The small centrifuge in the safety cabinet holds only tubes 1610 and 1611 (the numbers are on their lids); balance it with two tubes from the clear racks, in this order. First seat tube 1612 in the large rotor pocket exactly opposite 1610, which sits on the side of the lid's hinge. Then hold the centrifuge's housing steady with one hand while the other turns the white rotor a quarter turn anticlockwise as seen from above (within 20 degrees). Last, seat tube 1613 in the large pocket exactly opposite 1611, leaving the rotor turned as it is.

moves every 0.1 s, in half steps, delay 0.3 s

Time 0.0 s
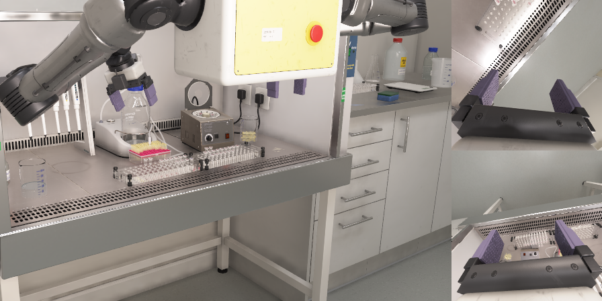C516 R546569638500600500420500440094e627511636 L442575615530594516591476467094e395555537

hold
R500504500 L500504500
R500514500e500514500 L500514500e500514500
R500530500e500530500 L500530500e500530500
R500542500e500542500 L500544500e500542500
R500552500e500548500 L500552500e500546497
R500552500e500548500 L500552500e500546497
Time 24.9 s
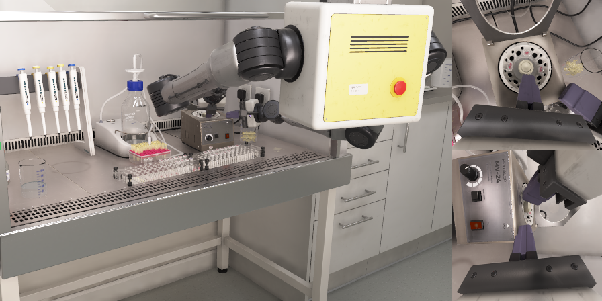C516 R506606737411516543485401507000e614600669 L489604736487568572599503515000e463569627

L514506512493492498500
L513506510
L508506504497498500500
hold
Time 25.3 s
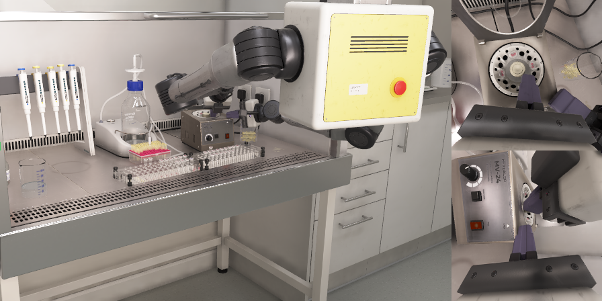C516 R506606737411516543485401507000e614600669 L492604738483571568598503521000e468569632

hold
L505486496
R500506500 L504468492499502498534
R506492498 L498462477500512500500
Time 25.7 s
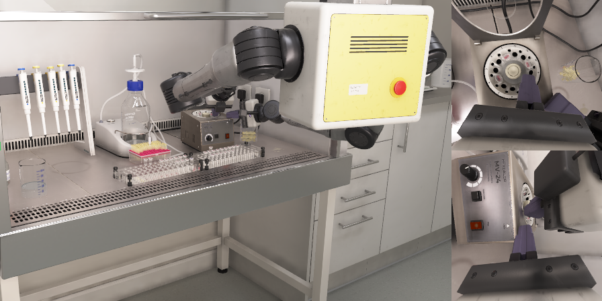C516 R506606737411516543485401507000e614600669 L494604740482572567597503524000e471568634

R517476492 L493474458500522500500
R534458482 L493490440500530497500
R550452473500500500540 L493500433500536497500
R566452468500500500540 L492504432502538499500
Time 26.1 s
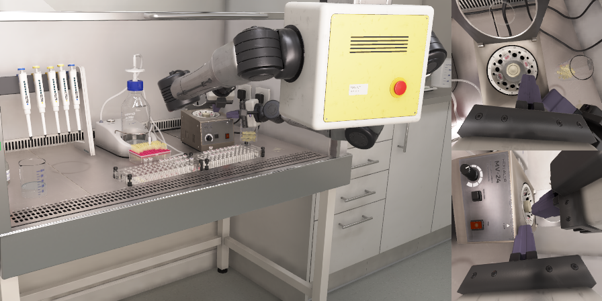C516 R507605737412517543485401507000e614600669 L494599738484572567598503520003e468567632

R575460467500500500540 L492506432500538500500
R575468470500500500540 L493506430499538498500
R566476471500500500540 L493506433500538497500
R549482479500500500540 L494512438500536497500
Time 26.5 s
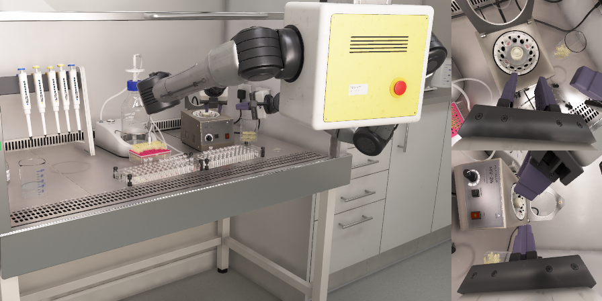C516 R517596732412517543484402508000e622605665 L492598725501572569600502496034e454567620

R534488485500500500540 L496520444500536497500
R517494492500500500540 L502530456500538497500e477492465
R504498499500500500540 L506540468499538498500
R498500501500500500540 L509550481500536500500
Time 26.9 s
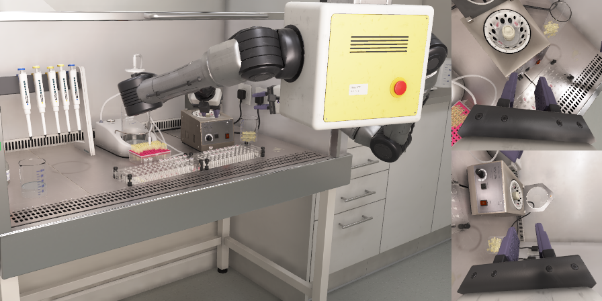C516 R531590726412518544484402508036e634608661 L491600711520572567595501470034e444566607

L512558489502534499500
L514548495502526499500
L510534497502518499500
L503516500
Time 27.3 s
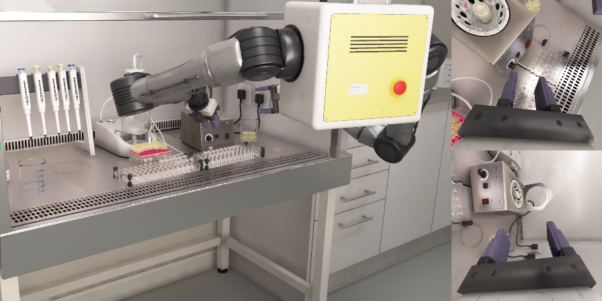C516 R533589726412518544484402508072e636608660 L492608703538572559584500446034e441566602

hold
R500500500
hold
hold
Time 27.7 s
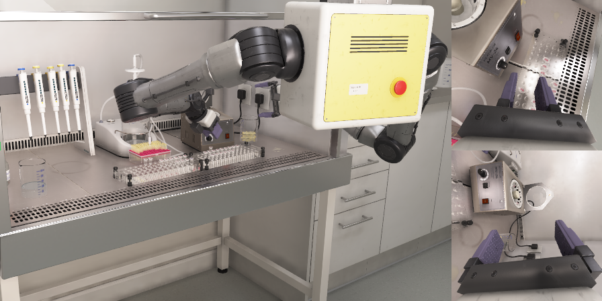C516 R533589726412518544484402508094e636608660 L494615703547570554576500435034e443569603

L500514500498500501497
L497528500
L499538498
L500538500500498500497
L498534501
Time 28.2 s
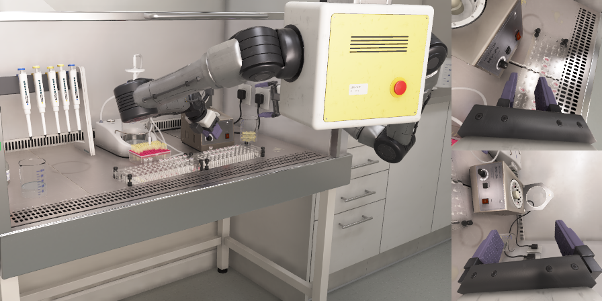C516 R533589726412518544484402508094e636608660 L494616703546571553576500435034e443569603

L498526501
L498514501
hold
hold
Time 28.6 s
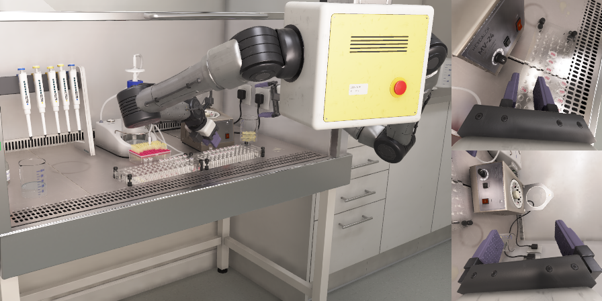C516 R533589726412518544484402508094e636608660 L494624703546571553576500435029e445573603

L500500500500500500497
hold
hold
L500500500500500500497
hold
